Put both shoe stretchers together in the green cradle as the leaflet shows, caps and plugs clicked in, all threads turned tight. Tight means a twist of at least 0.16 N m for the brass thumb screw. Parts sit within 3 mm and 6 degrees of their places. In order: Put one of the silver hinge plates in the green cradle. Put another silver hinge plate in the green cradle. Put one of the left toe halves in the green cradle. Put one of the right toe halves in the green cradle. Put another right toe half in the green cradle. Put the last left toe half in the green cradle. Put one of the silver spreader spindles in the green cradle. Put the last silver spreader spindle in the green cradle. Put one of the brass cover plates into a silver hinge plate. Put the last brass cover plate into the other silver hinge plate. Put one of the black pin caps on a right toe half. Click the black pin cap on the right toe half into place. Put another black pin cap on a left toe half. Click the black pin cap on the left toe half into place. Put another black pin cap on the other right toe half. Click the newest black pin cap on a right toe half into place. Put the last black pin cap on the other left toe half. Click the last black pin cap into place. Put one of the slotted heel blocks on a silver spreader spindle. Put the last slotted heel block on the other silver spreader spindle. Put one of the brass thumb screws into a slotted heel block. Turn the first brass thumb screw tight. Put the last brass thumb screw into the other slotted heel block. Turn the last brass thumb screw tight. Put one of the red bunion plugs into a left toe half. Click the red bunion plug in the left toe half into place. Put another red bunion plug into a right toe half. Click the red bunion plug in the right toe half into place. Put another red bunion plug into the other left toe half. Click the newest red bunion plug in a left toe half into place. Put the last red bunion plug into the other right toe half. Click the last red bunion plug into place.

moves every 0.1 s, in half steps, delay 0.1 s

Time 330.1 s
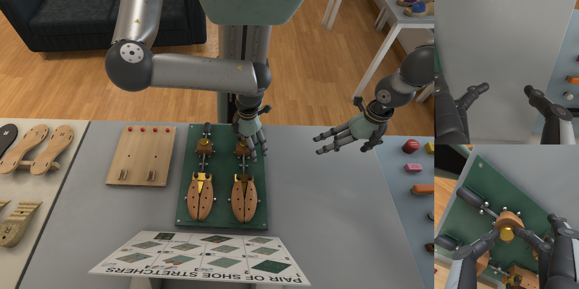C556 R518682374500600501562501421022t500479644i523577645m500519646r477577645e453584353 L596663352499600500600501497062t500541645i523398629m500461646r477398629e652557385

Rt500509497m500486495e504492498
Rt500503499m500495499
R496498502t500499500m500501500e507484495
Re509478493
R498498500500498500500t500499500
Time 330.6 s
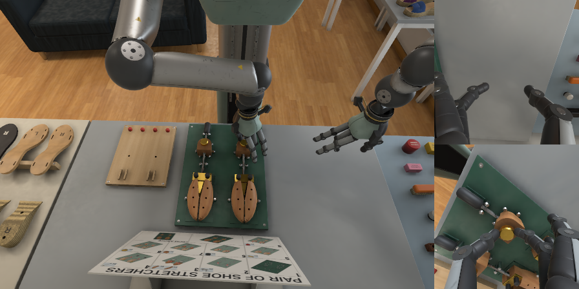C556 R518682375500600501562501422025t500478645i523577645m500521646r477577645e455581352 L596663352499600500600501497062t500541645i523398629m500461646r477398629e652557385

R498498502500484500500t500499500m500500499e506488497
R498498502500464500500t500496500i500505498m500503500r500505498
R500498502500430500500t500495500m500504500
R498500502500400500500t500496500i500504498m500504500
R498498500500390498500i500510494r500510495
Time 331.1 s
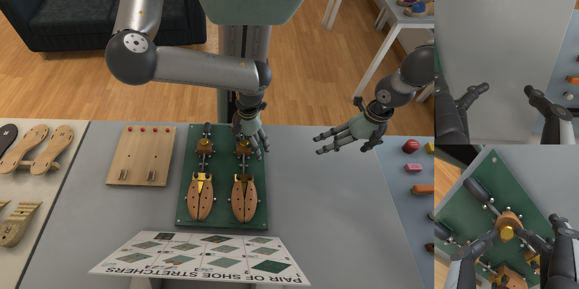C556 R517682375499600501588501453032t500474645i523581644m500524646r477581643e457577351 L596663352499600500600501497062t500541645i523398629m500461646r477398629e652557385

R500498502500388498500i500514492m500501500r500515491
R500498502500386500500t500499500i500516490r500516490
R498498502500384500500i500512491r500512492
R498498502500386500500r500508494e520466496
R498500502500388500500i500504496
